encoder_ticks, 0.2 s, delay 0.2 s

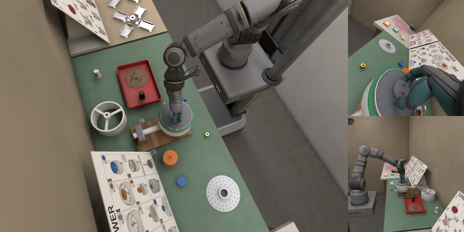R joints -77 24 -70 113 70 58 -95, 429 205 141, -1 1 -100, 37 93 0, 38, tips 13 13 105, 20 64 105, 6 63 105. Torso joints 500. Base. Camera 575 450 804, -19 -33 -92, -93 37 5
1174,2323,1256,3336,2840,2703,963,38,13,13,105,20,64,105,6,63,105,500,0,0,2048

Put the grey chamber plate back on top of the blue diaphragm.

1192,2335,1277,3345,2861,2696,939,23,15,34,100,18,52,103,6,53,103,500,0,0,2048
